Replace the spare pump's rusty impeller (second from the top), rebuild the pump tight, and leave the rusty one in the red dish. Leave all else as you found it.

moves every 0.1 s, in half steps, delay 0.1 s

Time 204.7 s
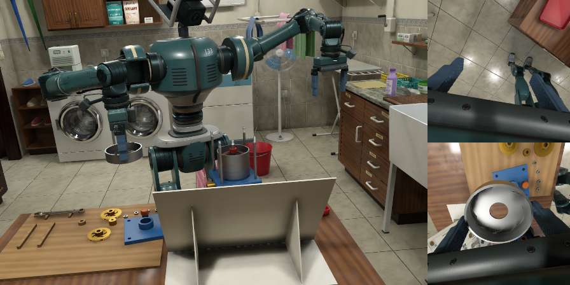C519 R431594495500600501478499598099e377549543 L601579588499600500408499461110e597518663

R435580473
R435582473
R435582473499500499500
R434582472
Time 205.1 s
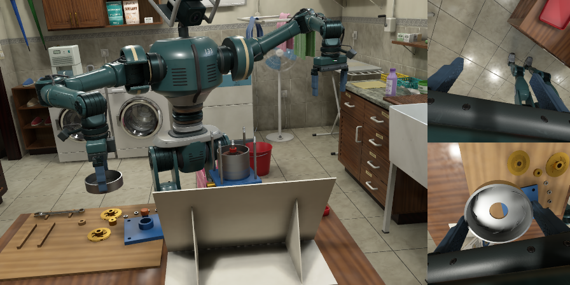C519 R417612489500600501478499598099e371554547 L601579588500600500408499461110e597518663

R435582473
R435580473
R435580473
R435584473e511518495
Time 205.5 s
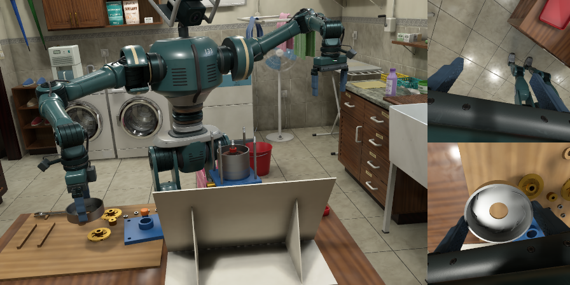C519 R402630484500600500478500598099e370559549 L601579588500600500408499461110e597518663

R440582475
R448580478
R459580484
R479564490
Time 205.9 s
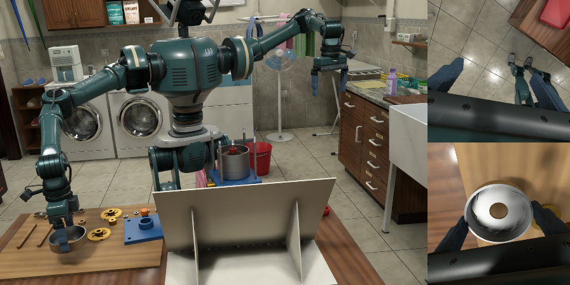C519 R389648479500600500478500598099e374565547 L601579588500600500408499461110e597518663

R496542496500502500500
R501526499
R501516501
R501510501
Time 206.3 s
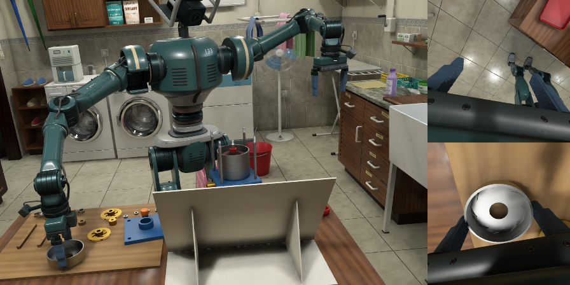C519 R387657478499600500479500598099e379570545 L601579588500600500408499461110e597518663

hold
hold
R500500500
hold
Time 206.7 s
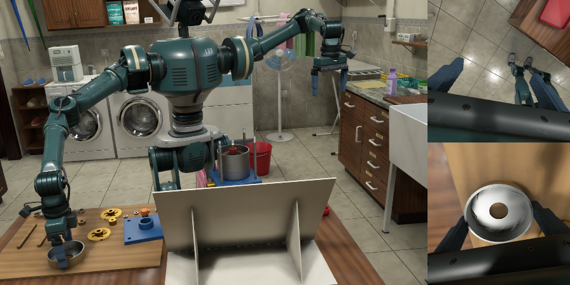C519 R387658478499600500479500598099e379571545 L601579588500600500408499461110e597518663

hold
hold
R500502500500500500511
hold
hold
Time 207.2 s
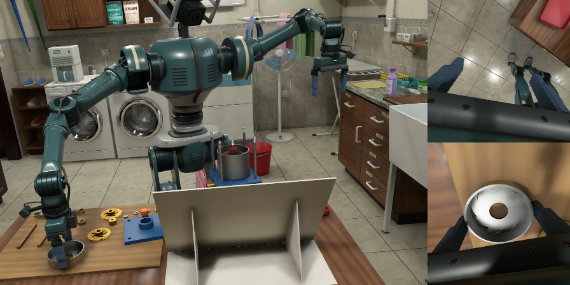C519 R387658478499600500479500598107e379571545 L601579588500600500408499461110e597518663

hold
R500498500
R503480500
R507458502
R522440509
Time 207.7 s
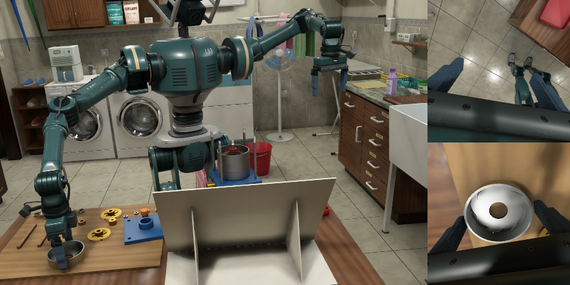C519 R387656478499600500479500598110e378570545 L601579588500600500408500461110e597518663

R542426518
R553420524
R558418525500498500500
R560420525
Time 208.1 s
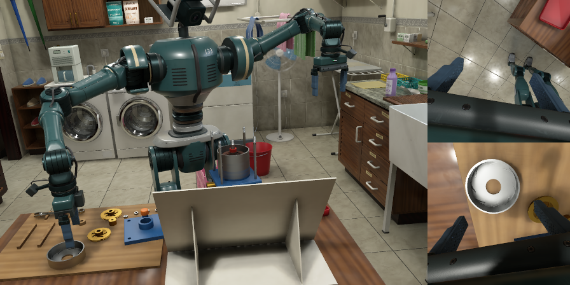C519 R396641481500600500479500598110e372563548 L601579588500600500408499461110e597518663

R562420527
R563420525
R563420525
R562420527
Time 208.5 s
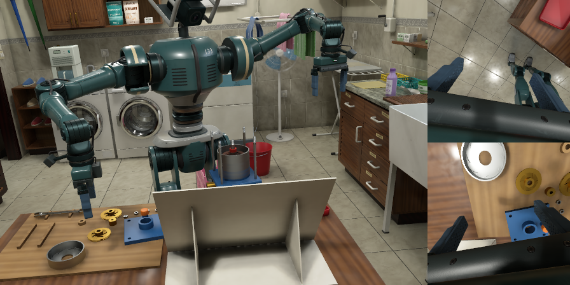C519 R409624486500600500478500598110e370557549 L601579588500600500408500461110e597518663

R562420527
R563420525
R563422525
R563424525e526474478
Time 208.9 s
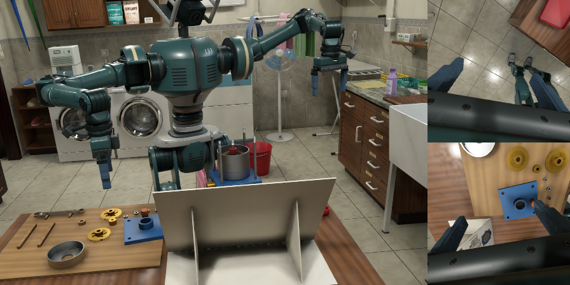C519 R423606492500600500478500598110e372553547 L601579588500600500408500461110e597518663

R569426528
R574438531
R583450534
R588466534
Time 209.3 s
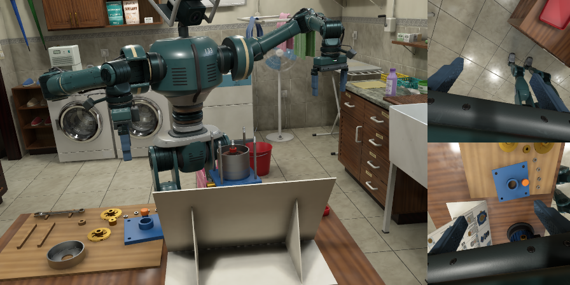C519 R438590498500600500479500598110e379548542 L601579588500600500408500461110e597518663

R594482537
R595494539
R597502540
R597504540500500500500e571490476
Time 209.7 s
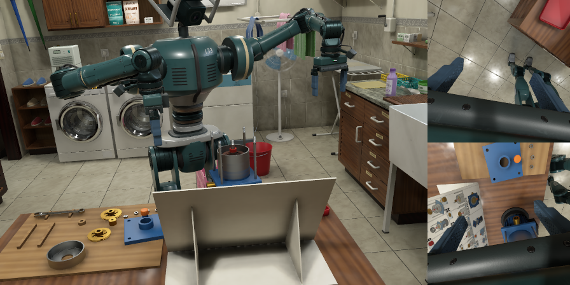C519 R458586506500600500479500598110e391547535 L601579588500600500408500461110e597518663

R595506539
R597504537
R598504539
R598504539
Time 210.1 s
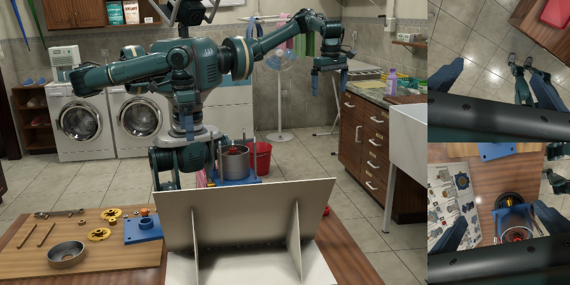C519 R479586514500600500479500598110e408545530 L601579588500600500408500461110e597518663

R597504540
R590504538
R579504533
R559508524
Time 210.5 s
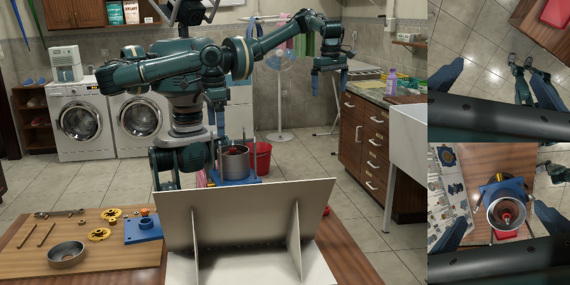C519 R500587523500600500479500598110e427545529 L601579588500600500408500461110e597518663

R539512515
R521510507
hold
hold
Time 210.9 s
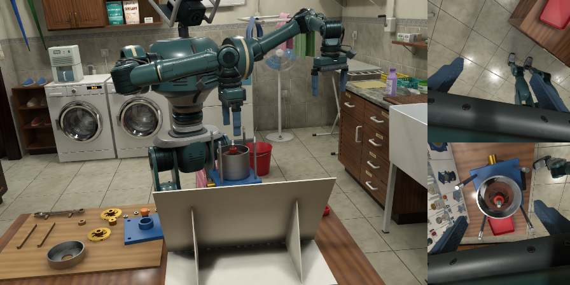C519 R510589526500600500479500598110e436545531 L601579588500600500408500461110e597518663

hold
hold
R500508500501500501460
R500518500503500500460
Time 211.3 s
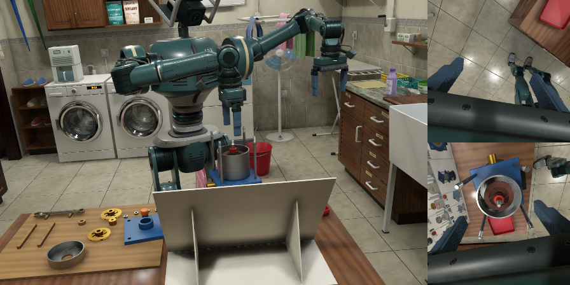C519 R510589526500600500479500598110e436545531 L601579588500600500408499461110e597518663

R500522500501500499460
R500522500500500500460
R500522500500500500460
R500522500500500500460
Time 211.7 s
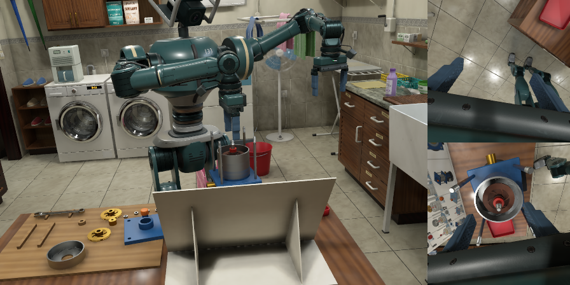C519 R510594527500600501479499598075e436547531 L601579588500600500408500461110e597518663

R500522500500500500461
R500522500
R500522500
R500520500
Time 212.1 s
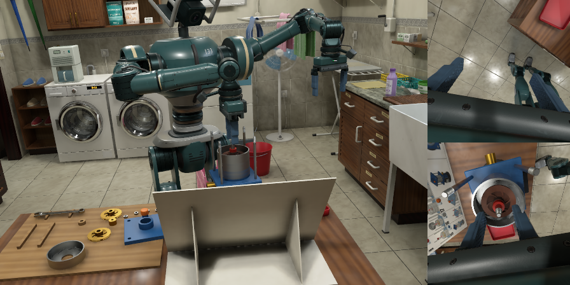C519 R510599527500600501479499598039e435550530 L601579588500600500408499461110e597518663

R500520500
R500522500
R500524500
R500522500
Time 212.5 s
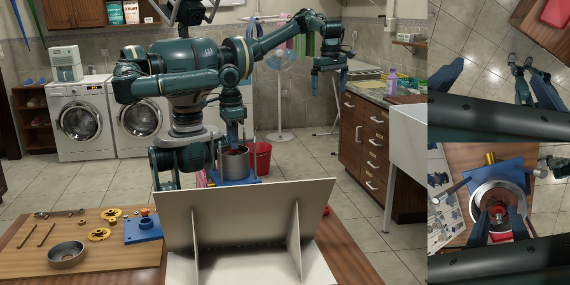C519 R510604527500600501478499598032e435552530 L601579588500600500408499461110e597518663

R501512499
hold
hold
hold
R500500500500500500468
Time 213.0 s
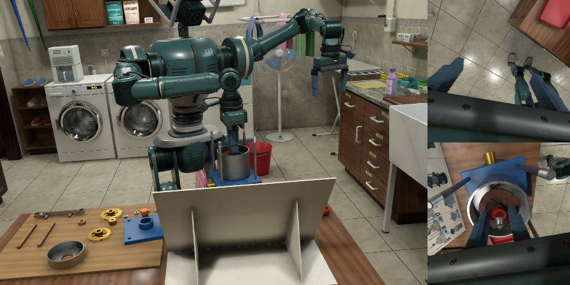C519 R510606526500600501478499598032e435554530 L601579588500600500408499461110e597518663

hold
hold
R500500500
hold
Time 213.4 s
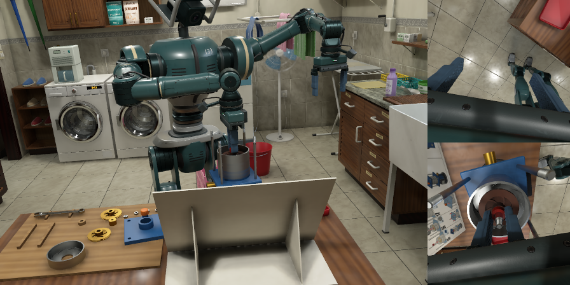C519 R510606527500600501478499598021e435554531 L601579588500600500408499461110e597518663

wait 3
R500486500
R500474500
R500468500
R500468500
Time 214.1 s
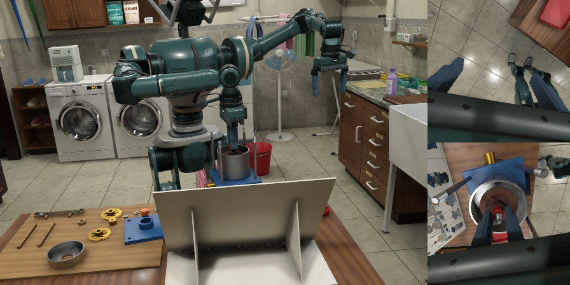C519 R510602526500600501478499598021e435552530 L601579588500600500408499461110e597518663

R500468500
R500468500
R500460500
R494454500
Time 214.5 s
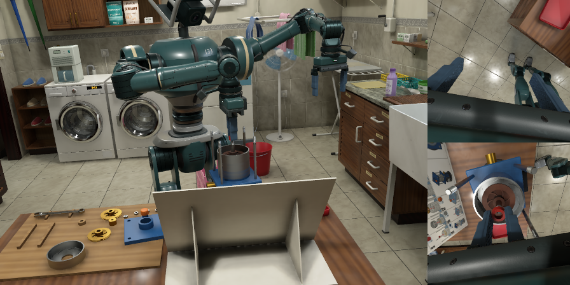C519 R510595526500600501479499598021e436549530 L601579588500600500408500461110e597518663

R475462497
R452476493
R427486487
R408492483499500501500
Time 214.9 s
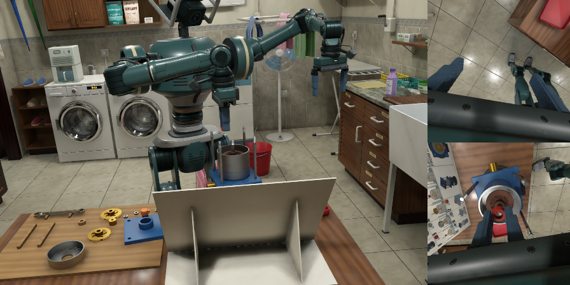C519 R503588526500600501479499598021e431545530 L601579588499600500408499461110e597518663

R400494483
R396494484
R394498482
R394504482
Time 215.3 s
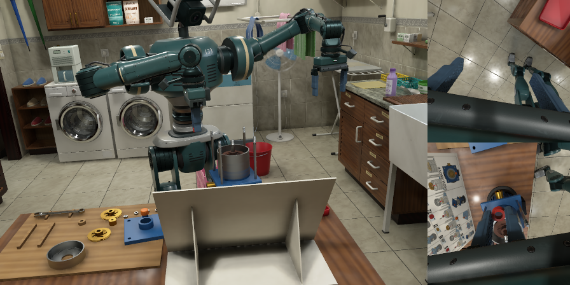C519 R481586522500600500479500598021e411546530 L601579588499600500408499461110e597518663

R398516484
R400528483500500500500
R406542483
R411554486e423512541
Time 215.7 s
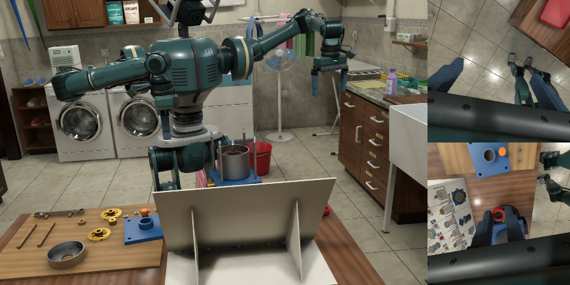C519 R459591518500600500479500598021e390549536 L601579588499600500408499461110e597518663

R414562486
R417564486
R418566484
R420564486
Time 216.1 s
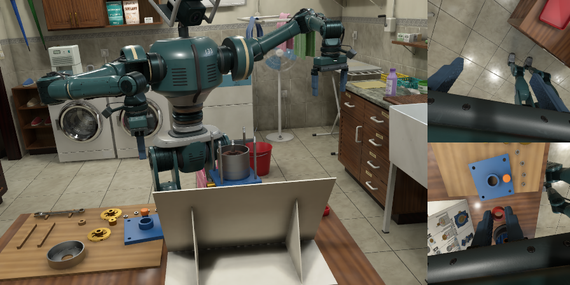C519 R440604515500600501478499598021e373552545 L601579588499600500408499461110e597518663

R420564486
R418566487
R420566486
R418566484
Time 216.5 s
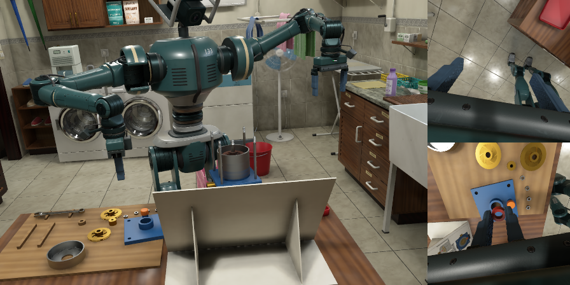C519 R422619513500600501478499598021e363555555 L601579588499600500408499461110e597518663

R420566486
R418566487
R420564486
R418566484
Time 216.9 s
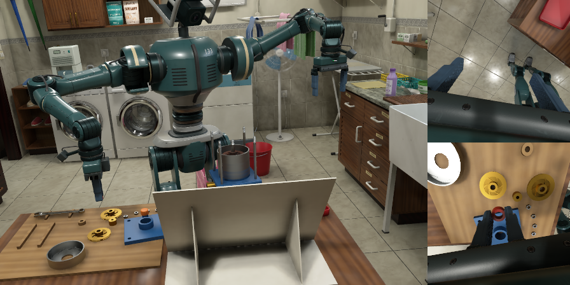C519 R404633510500600501478499598021e358555562 L601579588499600500408499461110e597518663

R418566484
R421566487
R434568489
R452568491
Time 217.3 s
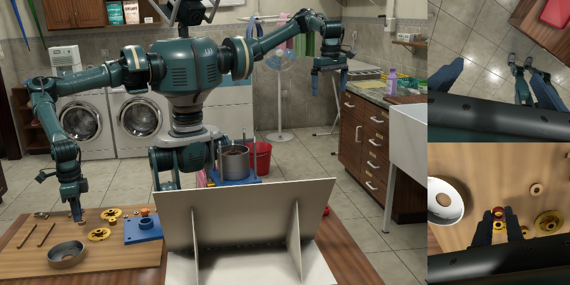C519 R386648507500600501478499598021e356557565 L601579588500600500408499461110e597518663

R475556494
R493542498
R500526500500502500500
R501516501
